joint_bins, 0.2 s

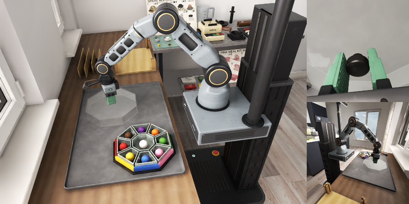R joints 10 36 95 0 49 -25, 542 -88 86, 0 0 -100, 25 -97 0, 31. Torso joints 434. Base. Camera 419 869 753, -7 -80 -59, -99 12 -5

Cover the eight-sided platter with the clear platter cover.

127 116 127 128 141 129 1 128 128 128 128
